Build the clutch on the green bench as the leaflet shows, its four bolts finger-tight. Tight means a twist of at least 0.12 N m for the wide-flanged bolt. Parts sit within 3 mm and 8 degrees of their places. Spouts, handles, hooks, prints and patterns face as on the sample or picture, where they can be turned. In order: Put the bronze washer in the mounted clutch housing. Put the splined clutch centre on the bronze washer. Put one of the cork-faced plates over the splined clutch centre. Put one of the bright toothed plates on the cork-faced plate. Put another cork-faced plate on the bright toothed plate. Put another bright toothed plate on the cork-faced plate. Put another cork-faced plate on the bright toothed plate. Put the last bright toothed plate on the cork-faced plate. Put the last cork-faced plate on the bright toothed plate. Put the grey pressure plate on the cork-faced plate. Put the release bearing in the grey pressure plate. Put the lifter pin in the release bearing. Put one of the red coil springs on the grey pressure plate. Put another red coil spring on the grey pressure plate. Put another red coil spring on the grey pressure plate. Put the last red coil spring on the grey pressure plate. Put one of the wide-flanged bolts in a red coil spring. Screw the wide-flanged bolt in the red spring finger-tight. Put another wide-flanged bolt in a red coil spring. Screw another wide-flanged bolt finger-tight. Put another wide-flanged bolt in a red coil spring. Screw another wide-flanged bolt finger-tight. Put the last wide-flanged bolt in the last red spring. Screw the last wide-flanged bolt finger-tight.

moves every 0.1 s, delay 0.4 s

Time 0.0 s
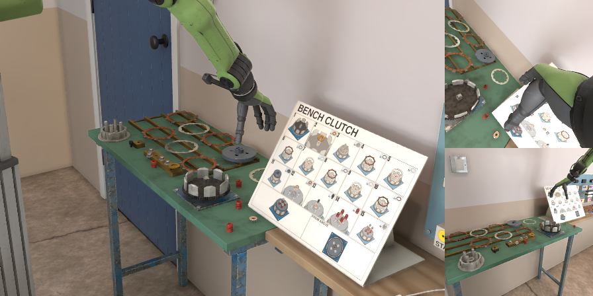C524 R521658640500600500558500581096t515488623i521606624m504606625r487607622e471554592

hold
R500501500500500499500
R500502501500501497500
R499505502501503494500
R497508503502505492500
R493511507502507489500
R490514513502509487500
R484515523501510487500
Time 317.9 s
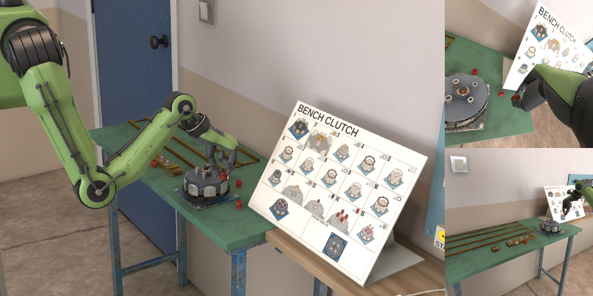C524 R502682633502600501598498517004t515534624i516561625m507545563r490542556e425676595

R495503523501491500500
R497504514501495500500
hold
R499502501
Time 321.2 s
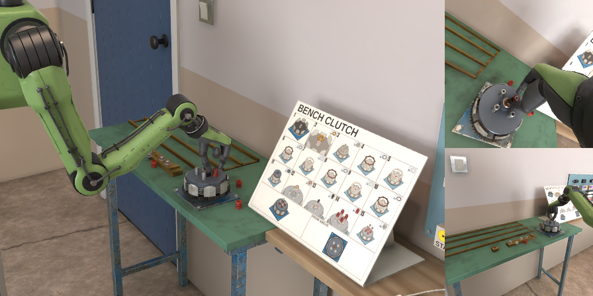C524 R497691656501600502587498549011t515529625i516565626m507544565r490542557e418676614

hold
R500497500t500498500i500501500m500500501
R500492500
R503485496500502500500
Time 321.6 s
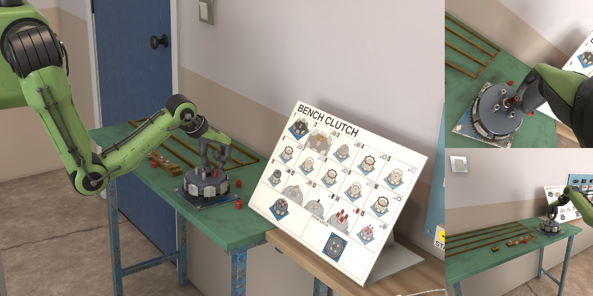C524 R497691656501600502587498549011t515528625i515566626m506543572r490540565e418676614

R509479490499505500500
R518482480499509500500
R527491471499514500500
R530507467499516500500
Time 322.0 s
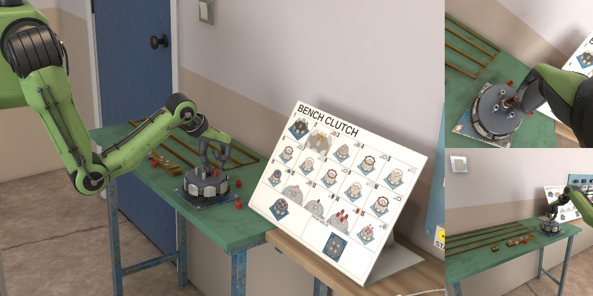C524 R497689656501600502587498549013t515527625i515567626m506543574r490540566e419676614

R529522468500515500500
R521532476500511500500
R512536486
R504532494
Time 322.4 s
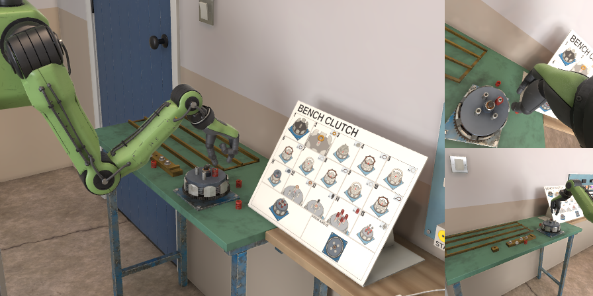C524 R504683648501600501593498537014t515526625i515567626m506543574r490540566e427674609

R501522498499499499500
R500511499
R500504500
hold
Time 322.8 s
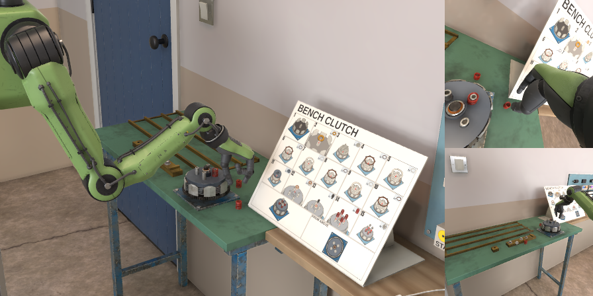C524 R513694638501600501598499522014t515526625i515567626m506543574r490540566e429674600

R500500500500500500500
hold
R500502500
R500506500
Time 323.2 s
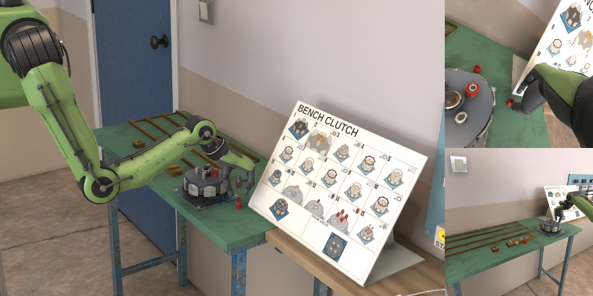C524 R513701638502600500597498523014t515526625i515567626m506543574r490540566e427675599

R500511501
R500515501500499500500
R500514500
R500511500
R500506500
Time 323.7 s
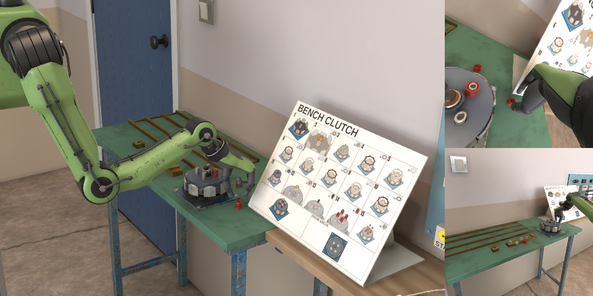C524 R513702638502600500597498523014t515526625i515567626m506543574r490540566e427675599

hold
hold
Rt500502500i500498500
Rt500506500i500494500
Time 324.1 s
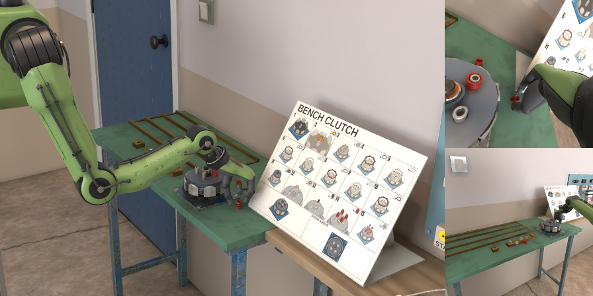C524 R514708638502600500597498524014t515526625i515567626m506543574r490540566e425676599

Ri500494500
Rt500505500i500493500
Rt500505500
Rt501504499i501495499
Rt501508497i501492496m500500498r500501498
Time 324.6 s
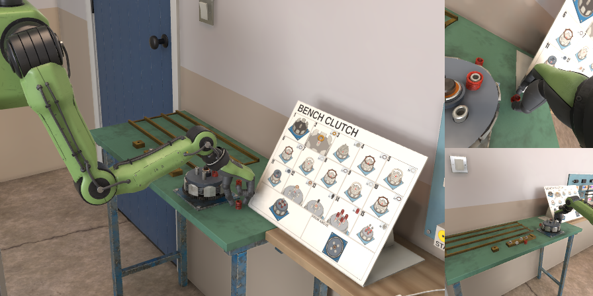C524 R514708638502600500597498524008t515530625i515563626m506543574r490540566e425676599

Rt502510497i502489496m500500497r500500497
Rm500500497r500500497
Rt502511497m500500497r500500497
Rm500500497r500500497
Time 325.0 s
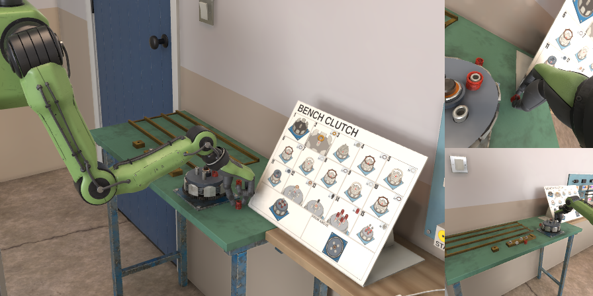C524 R514708638502600500597498524005t515532625i515560626m506543574r490540566e425676599

Ri501490496m500500497r500500497
Rm500500497r500501497
Rm500500497r500501497
R500498500
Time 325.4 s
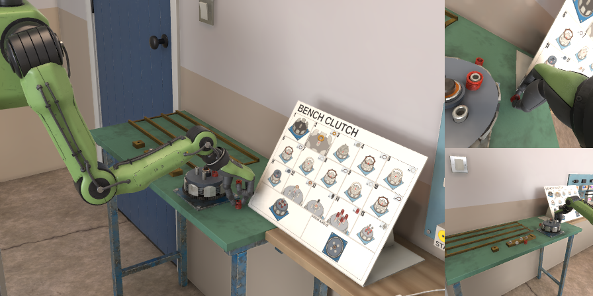C524 R514708638502600500597498524004t515532624i516559626m506544570r490540561e425676599

R500495500t501511496m500500497r500501498
R500490500
R500484500
R499475501500501500500m500501498r500501499
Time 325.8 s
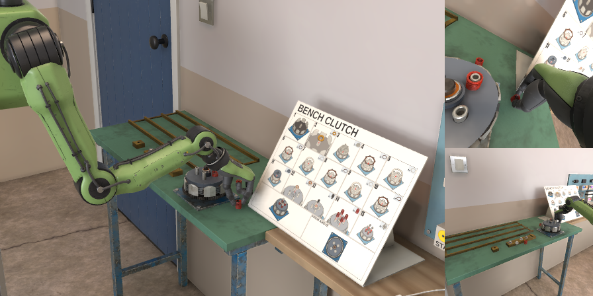C524 R514708638502600500597498524004t515532624i516559625m507544566r490541558e425676599

R499465501
R493458504500499500500
R484456509500496500500
R472466516499491500500
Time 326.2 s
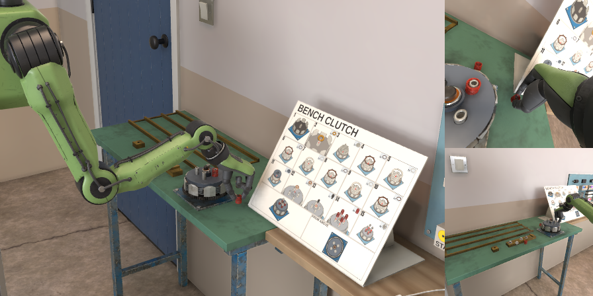C524 R513703638502600500597498523004t515533624i516559625m507544564r490542556e426675599

R462480521499486500500
R459493522499484500500
R462499521500485500500
R472503516500489501500
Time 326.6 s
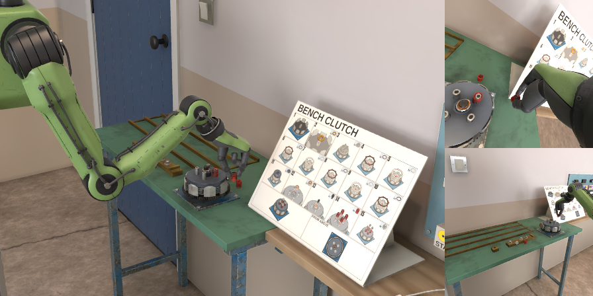C524 R509686640502600500596498527004t515533624i516559625m507545562r490543555e429674601

R483506510500493501500
R492505506
hold
hold
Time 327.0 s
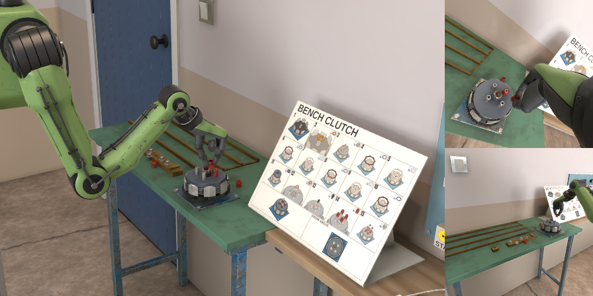C524 R493683649503600500588498547004t515533624i516559625m507545562r490543555e419677609

R500500500500500500500
R500502500
R499504500
R499506500
R499506501500499499500
